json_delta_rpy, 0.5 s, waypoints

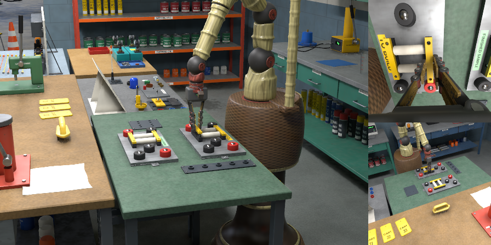R 414 138 71, -1 0 -100, 100 -5 -1, 17. Base. Camera 1176 2330 832, -29 -91 -31, -95 31 0

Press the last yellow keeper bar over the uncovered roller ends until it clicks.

{"arm": {"position": {"x": 1.2, "y": 1.2, "z": -0.6}, "rotation": {"roll": 0.1, "pitch": 0.0, "yaw": 0.0}, "grip": 0.07}, "base": {"forward": 0.1, "left": 0.0, "turn_left": 0.0}}
